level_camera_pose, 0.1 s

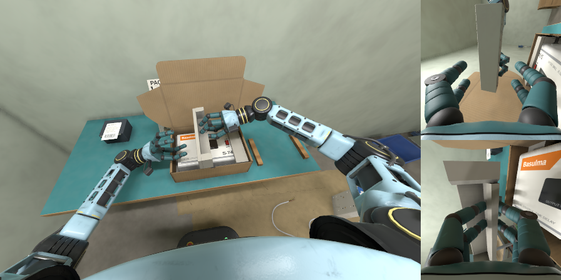R -23 409 354, -93 35 -14, 34 94 5, 10, tips 19 -13 130, 19 13 130, -19 13 130, -19 -13 130. L -121 425 298, 94 -32 14, 32 95 5, 79, tips 19 48 131, 19 -48 131, -19 -47 131, -19 47 131. Base. Head -9 53. Camera 641, 0 80 60, 100 0 0
R494602338407535486534594505010t500500500i500500500m500500500r500500500 L470606325594468514532595505079t500500500i500500500m500500500r500500500 B500500500 E500500

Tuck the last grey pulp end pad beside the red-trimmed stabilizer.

R494602338407535486534594505000t500515492i500479490m500481491r500522489 L476602326598483514517599503079i500500499
